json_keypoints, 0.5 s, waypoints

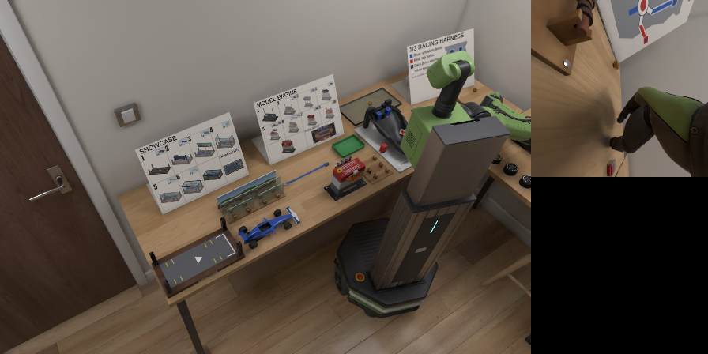R 426 -660 16, -9 -71 -70, 94 -29 17, 17, tips 13 24 125, 15 69 125, 6 44 74, -10 40 66. Base. Camera -927 864 1447, 62 -13 -77, -22 -98 0
{"arm": {"points": [437.1, -575.1, 100.0, 408.6, -654.8, 12.9, 443.7, -665.7, 19.4], "thumb": [13.3, 24.3, 124.6], "index": [15.5, 69.4, 125.4], "middle": [6.2, 43.8, 73.9], "ring": [-10.1, 40.3, 65.9]}, "base": [0.0, 0.0, 0.000]}

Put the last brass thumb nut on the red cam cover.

{"arm": {"points": [436.6, -575.1, 86.6, 407.5, -654.6, -0.6, 443.5, -665.9, 6.1], "thumb": [20.1, 23.3, 124.2], "index": [15.9, 68.5, 125.4], "middle": [6.1, 43.7, 74.2], "ring": [-10.3, 40.4, 65.4]}, "base": [-0.1, 0.0, 0.000]}
